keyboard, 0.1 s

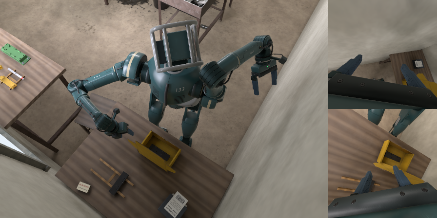R -229 1174 412, 33 94 4, 94 -33 5, 59. L 449 937 554, 24 76 -60, -83 -16 -53, 110. Base. Camera 2227, -2 90 43, 100 2 0

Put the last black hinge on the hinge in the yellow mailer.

R> a7 f17 s19 i2 e4 j2
